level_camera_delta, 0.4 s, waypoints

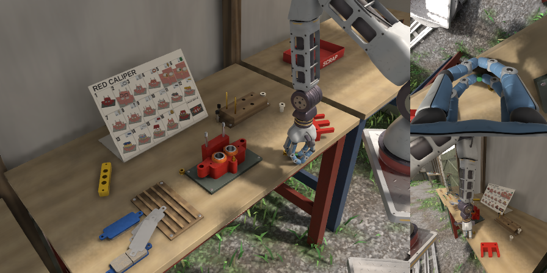R 291 917 1049, 0 100 0, -98 0 -19, 0, tips 18 -6 146, 18 5 146, -18 13 147, -18 -10 146. Base. Camera 1752, -3 61 79, 100 5 0

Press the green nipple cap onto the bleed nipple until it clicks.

R499491499t500501499i500497498m500495498r500506498
